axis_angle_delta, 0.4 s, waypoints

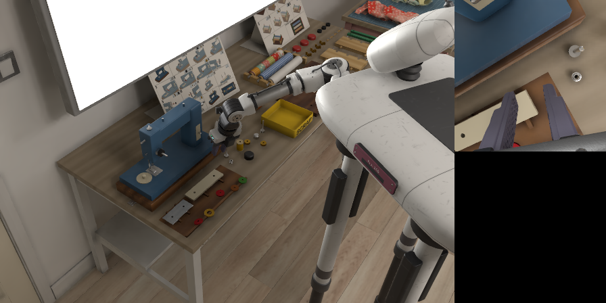R 706 253 97, 25 15 -96, 22 -97 -9, 29. Base. Camera -520 745 1266, 69 -29 -66, -39 -92 0

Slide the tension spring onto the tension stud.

position: 1.6 -5.8 -3.0; rotation: -0.52 0.84 0.16 17.0
